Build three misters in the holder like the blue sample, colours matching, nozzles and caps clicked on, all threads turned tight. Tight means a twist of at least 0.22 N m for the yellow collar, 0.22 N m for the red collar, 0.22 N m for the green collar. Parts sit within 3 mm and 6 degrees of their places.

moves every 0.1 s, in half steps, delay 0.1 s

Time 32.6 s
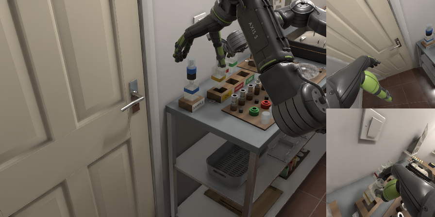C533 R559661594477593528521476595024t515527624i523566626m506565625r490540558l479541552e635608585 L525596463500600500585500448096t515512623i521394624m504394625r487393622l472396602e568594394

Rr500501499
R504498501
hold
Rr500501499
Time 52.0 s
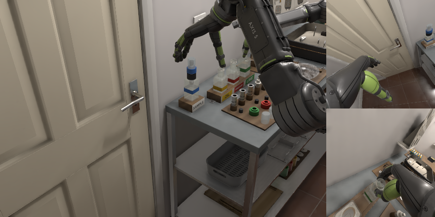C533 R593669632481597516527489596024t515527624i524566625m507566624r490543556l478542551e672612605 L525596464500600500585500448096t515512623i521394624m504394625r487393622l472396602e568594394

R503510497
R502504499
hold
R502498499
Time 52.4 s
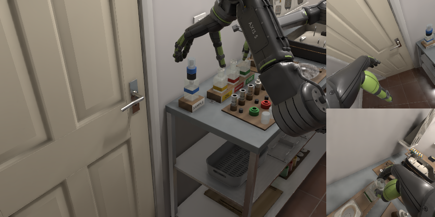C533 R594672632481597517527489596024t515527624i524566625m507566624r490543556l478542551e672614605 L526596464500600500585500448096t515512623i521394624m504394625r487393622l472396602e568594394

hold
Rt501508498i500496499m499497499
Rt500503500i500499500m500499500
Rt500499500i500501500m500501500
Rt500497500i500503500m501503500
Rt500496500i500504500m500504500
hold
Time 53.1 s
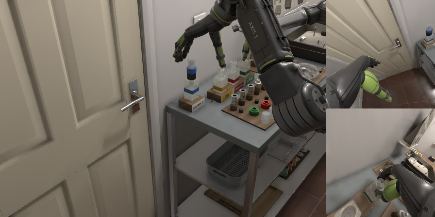C533 R593672632481597517527489596028t515525624i524568625m507568625r490543556l478542551e672614605 L526596464500600500585500448096t515512623i521394624m504394625r487393622l472396602e568594394

Ri500503500m500502500r500499502l500499501
Rt500498500i500502500m500502500r500497503l500498504
R502494499t500497500i500504500m500504500r500498506l501497504
R502472499t500497500r500499504l501499505
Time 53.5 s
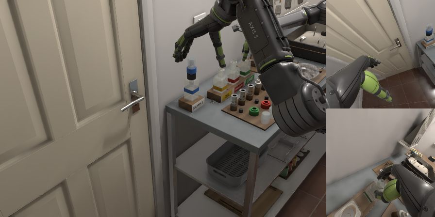C533 R593672632481597517527489596035t515522624i524571625m507572625r490541558l478540553e672614605 L525596464500600500585500448096t515512623i521394624m504394625r487393622l472396602e568594394

R509450495499500498500t500494500i500506500m500506500r500500503
R538460475494498496500t500493500i500507500m500506500r500500502l500500503
R567482456490498491500r500500502
R585508450490498489500r500500502l500500502e554498505
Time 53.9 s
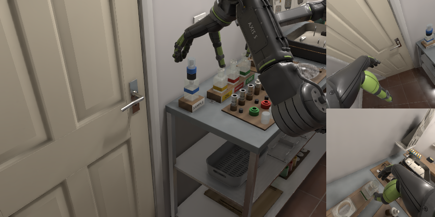C533 R599665628483598514526491596048t515515624i524579625m507579625r490540563l478539557e676611605 L525596464500600500585500448096t515512623i521394624m504394625r487393622l472396602e568594394

R588524447489496487500r500500502e558502504
R587532445489496487500r500500502l501500501
R585534446489498487500r500500502
R585534446489498487500
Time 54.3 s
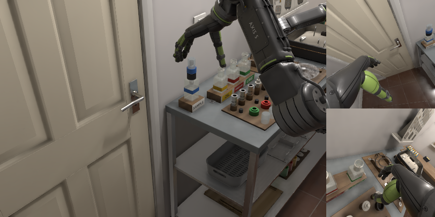C533 R618670616491599507523495597052t515513624i524580625m507580625r490540565l479539559e689612606 L526596464500600500585500448096t515512623i521394624m504394625r487393622l472396602e568594394

R582538449489498487500
R558560466492498490500
R532580481
R514574491497500497500
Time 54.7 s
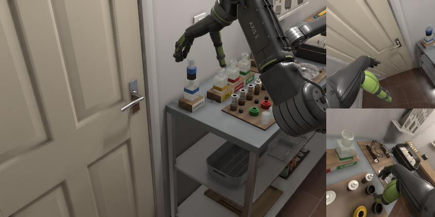C533 R632681608499600501521499598052t515513624i524580625m507580625r490540566l479539559e699617606 L526596464500600500585500448096t515512623i521394624m504394625r487393622l472396602e568594394

R507554496
R503526497
R503506497
hold
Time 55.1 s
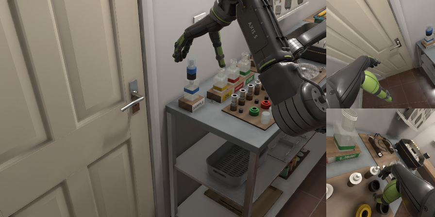C533 R633691607500600500522500598052t515513624i524580625m507580625r490540566l479539559e697620606 L525596464500600499585500448096t515512623i521394624m504394625r487393622l472396602e568594394

hold
hold
hold
hold
hold
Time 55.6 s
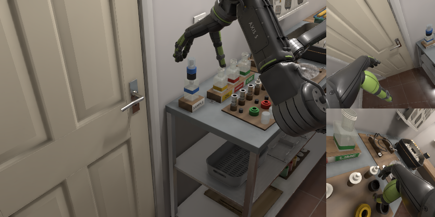C533 R633691607500600500522500598052t515513624i524580625m507580625r490540566l479539559e697620606 L526596464500600500585500448096t515512623i521394624m504394625r487393622l472396602e568594394

R503512503t501503500i500498500m500499500e494496500
R502528506t501508500i499496500m500497500r500500498l500500499
R501530504t500503500i500499500m500499500r500500499l500499500
R503526501t500506500i500497500m500497500r500500498l500500499
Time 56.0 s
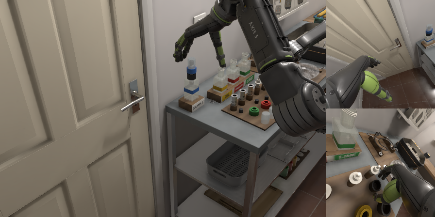C533 R633695607500600500522500598048t515516624i524579625m507579625r490540566l479539559e696620606 L526596464500600500585500448096t515512623i521394624m504394625r487393622l472396602e568594394

R502516499t500501500i500499500m500499500r500500501l500500501
Rt500505500i500497500m500498500r500500499l500500499
Rt500497500i500499500r500500501l500500501
Rt500503500i500495500m500496500r500500501
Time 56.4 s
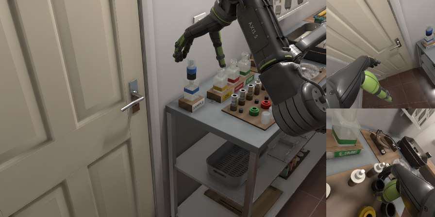C533 R633699608500600500522500598040t515521624i524576625m506576625r490540565l478539559e695622606 L526596464500600499585500448096t515512623i521394624m504394625r487393622l472396602e568594394

Rt500503500
Ri500496500m500496500
Rt500499500i500501500m500496500
hold
Rt500504499i500498500m499500500
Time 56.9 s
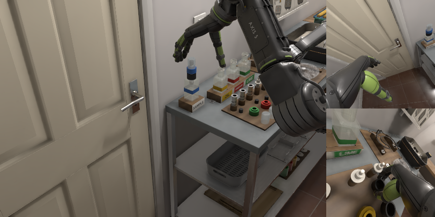C533 R633699608500600500522500598037t515521624i524573625m506572625r490540566l478539560e695621606 L526596464500600500585500448096t515512623i521394624m504394625r487393622l472396602e568594394

Rt500510499i500496500m500499500r500500498l501500498
Rt500509499m500500499r500500497
R502494499t500505499l501500497
R502474499t501505499i499496499m500497499r500500497
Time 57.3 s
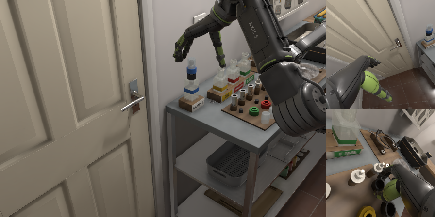C533 R633698608500600500522500598035t515523624i524573626m506573625r490540564l479539558e695621606 L526596464500600500585500448096t515512623i521394624m504394625r487393622l472396602e568594394

R502448499t501506499r500500497l500500497
R502422499t501507499
R499406498t501508498i500495499m500496499r500500497l500501498
R492404503500498500500t501509498l501501498
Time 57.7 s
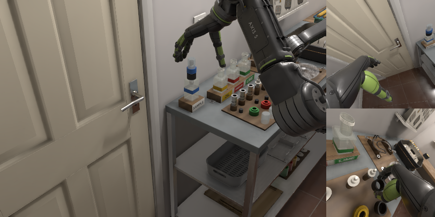C533 R634686608500600500522500598034t515523624i524572625m506572625r490540561l479539555e699619606 L526596464500600499585500448096t515512623i521394624m504394625r487393622l472396602e568594394

R480410511501496502500t501510498i499494499r500501497l501501498
R453432524503494503500t501511498m500495499l500501498e473472501
R428454537506490504500r500501498e453474503
R418464545508488506500l500501499e446476502
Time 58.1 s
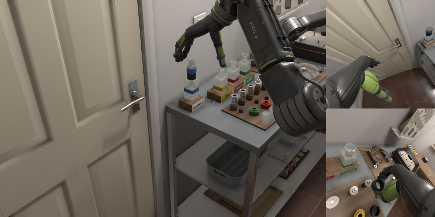C533 R626669612498600502518499598034t515524624i524572625m506572625r490541558l479541552e698614605 L526596464500600500585500448096t515512623i521394624m504394625r487393622l472396602e568594394

R418466545508488506500r500501499l500501499
R420464544507488508500
R425466540507488508500
R441472533506490506500r499501499
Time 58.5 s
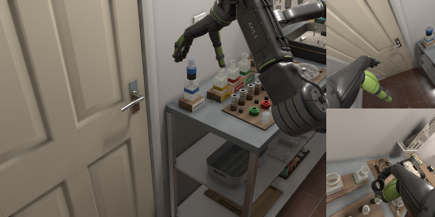C533 R607661622494600506509495599034t515524624i523572625m506572625r490542557l478542551e686609605 L525596464500600499585500448096t515512623i521394624m504394625r487393622l472396602e568594394

R461482522504492505500
R481490513503496503500
hold
hold
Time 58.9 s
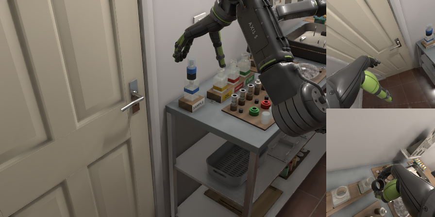C533 R599658626491599508505492600034t515524624i523572625m506572625r490542556l478542551e680608605 L525596464500600500585500448096t515512623i521394624m504394625r487393622l472396602e568594394

hold
hold
hold
R496504506499500498500
R488510515501500496500
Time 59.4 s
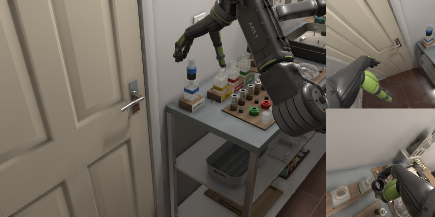C533 R600658626491599508505492600034t515524624i523572625m506572625r490542556l478542551e680608605 L526596464500600500585500448096t515512623i521394624m504394625r487393622l472396602e568594394

R483514518
R482516517
R489512512
R496508508
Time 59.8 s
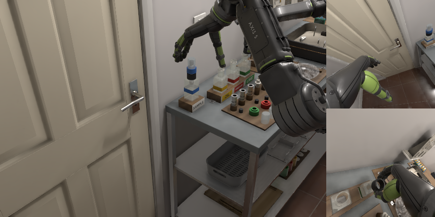C533 R596661630493599508504492600034t515524624i523572625m506572625r490542556l478542551e676609604 L525596464500600500585500448096t515512623i521394624m504394625r487393622l472396602e568594394

R497502503
R499500503t500510498r500501500
R498500501497500499500
R498502501494500496500
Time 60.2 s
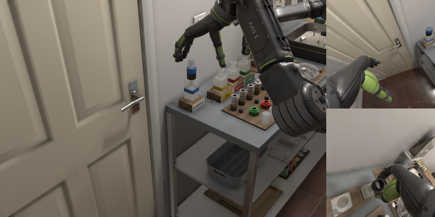C533 R595663631493599508504492600034t515524624i523572625m506572625r490542556l478542551e675609604 L526596464500600500585500448096t515512623i521394624m504394625r487393622l472396602e568594394

R499504503493500492500
R499506503492500488500
R501510502492500490500
R500516500494500496500
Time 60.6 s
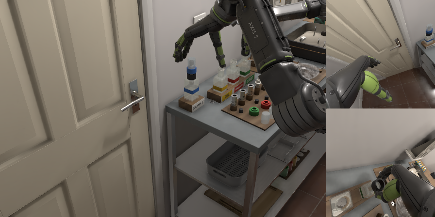C533 R594664631499600503504497600034t515524624i523572625m506572625r490543556l478542551e671609604 L525596464500600500585500448096t515512623i521394624m504394625r487393622l472396602e568594394

R502526499497500499500
R502532499
R504530499
R502520499500500500500
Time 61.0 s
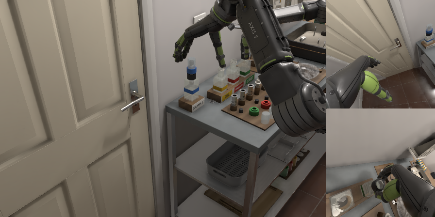C533 R594670631502600500504500600034t515524624i523572625m506572625r490543556l478542551e670611604 L526596464500600500585500448096t515512623i521394624m504394625r487393622l472396602e568594394

R502508499
hold
hold
Rt500508499i500495499m500496499
Rt500503500i500498500m500499500
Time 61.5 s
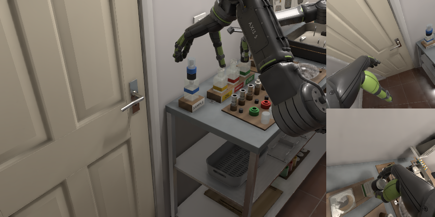C533 R594673631502600500504500600034t515524624i523572625m506572625r490543556l478542551e669613604 L525596464500600500585500448096t515512623i521394624m504394625r487393622l472396602e568594394

Rt500499500i500501500m500501500
Rt500497500i500504500m500503500
Rt500496500i500505500m500505500
hold
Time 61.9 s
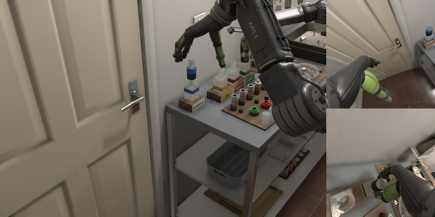C533 R594673631502600500504500600037t515522624i524574625m506573625r490543556l478542551e669613604 L525596464500600500585500448096t515512623i521394624m504394625r487393622l472396602e568594394

Rt500496500m500502500r500498503l500498502
Rr500497504l500499502
R502496499t501496500i500502500m500502500r500498507l501498505
R502474499l500500504e497484497
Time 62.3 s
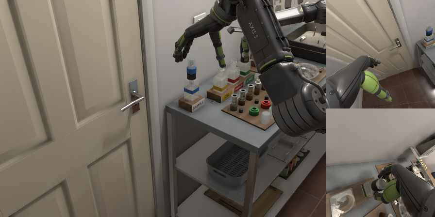C533 R594673631502600500504500600045t514517624i524577625m506577625r490541559l478541553e669613604 L525596464500600500585500448096t515512623i521394624m504394625r487393622l472396602e568594394

R503450497t500497500i500503500m500503500r500500504l500499502
R515434489500504500500t500498500r500500502l500500502
R530436477500508500500i500501500r500500502
R550466462500512500500r500500502
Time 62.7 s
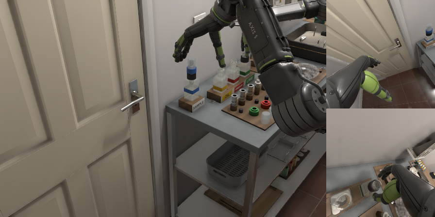C533 R595664630502600500505500600051t515514624i524580625m506580625r490540564l478540556e671608604 L525596464500600500585500448096t515512623i521394624m504394625r487393622l472396602e568594394

R569504449500516500500l501500502
R576526443498518501500
R576532443498518501500
R576536443500518500500l500499501
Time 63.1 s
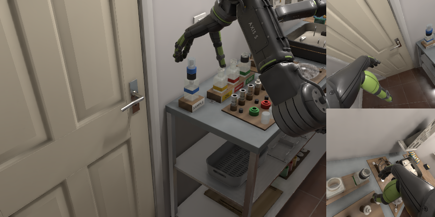C533 R608662620501600500516499599052t515514624i524580625m506580625r490540566l479540559e681608605 L526596464500600500585500448096t515512623i521394624m504394625r487393622l472396602e568594394

R578538442499520498500
R576536443497520499500e532514502
R574538443497518499500e530512500
R569550447500516500500
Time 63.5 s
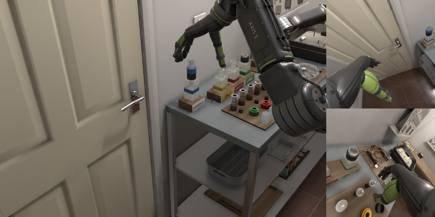C533 R624670608500600500530500595052t515514624i524580625m506580625r490540566l478539560e690612606 L526596464500600500585500448096t515512623i521394624m504394625r487393622l472396602e568594394

R564562453500516500500
R559566457499514498500
R554562459499514498500
R543548466498510501500
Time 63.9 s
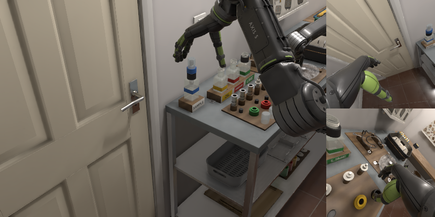C533 R638683598500600501541499591052t515514624i524580625m506580625r490540566l478539560e695617606 L526596464500600500585500448096t515512623i521394624m504394625r487393622l472396602e568594394

R530532477498506501500
R517516488500504500500
hold
hold
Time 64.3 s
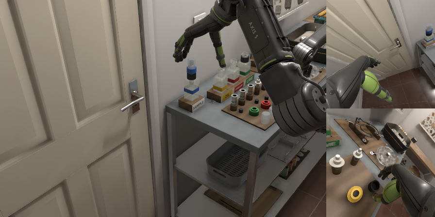C533 R645691593500600500546500589052t515514624i524580625m506580625r490540566l478539560e696621606 L526596464500600500585500448096t515512623i521394624m504394625r487393622l472396602e568594394

hold
hold
R503514501t500503500i500498500m500499500
R503530503t500508500i500496500m500497500r500500498l501501498
R503534501t500503500i500499500m500499500r500500499l501500500
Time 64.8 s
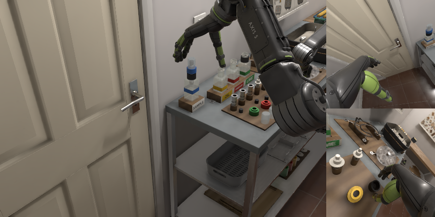C533 R645693593500600500546500589051t515514624i524580625m506580625r490540566l478539560e696621606 L526596464500600500585500448096t515512623i521394624m504394625r487393622l472396602e568594394

R503528501t500499500m500499500r500500501
R502514499i500501500r500500501l500500501
R502502499
hold
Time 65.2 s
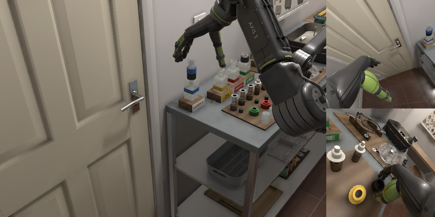C533 R645699593500600500546500589047t515516624i524579625m506578625r490540566l479539560e694623606 L525596464500600500585500448096t515512623i521394624m504394625r487393622l472396602e568594394

Rt500501500i500499500
Rt500506500i500497500m500498500r500500499l500500499
R502500499t500505500i500495500m500495500r501500500l501500500
Rt500505500i500495500r500500501l501500500
Rt500504500i500495500m500495500r500500501l500500501
